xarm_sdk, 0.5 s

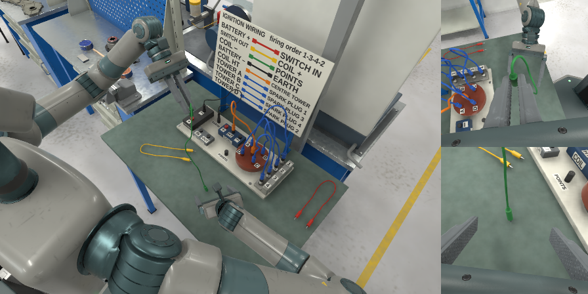R 438 -150 74, 45 54 -71, 77 -64 0, 120. L 514 -24 404, -25 -66 -71, -94 34 1, 12. Base. Camera 31 -410 1005, 53 30 -80, 49 -87 1
right.set_servo_cartesian([438.5, -150.4, 74.0, -180.0, -45.2, 50.1])
right.set_gripper_position(799)
left.set_servo_cartesian([513.6, -24.2, 403.8, 178.9, -44.9, -109.3])
left.set_gripper_position(77)
base.move(0.0, 0.0, 0.0)

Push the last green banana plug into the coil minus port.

right.set_servo_cartesian([440.0, -130.3, 50.7, -192.8, -38.5, 58.2])
right.set_gripper_position(420)
left.set_servo_cartesian([513.5, -24.3, 403.8, 178.9, -44.9, -109.3])
left.set_gripper_position(0)
base.move(0.0, -0.2, 0.0)
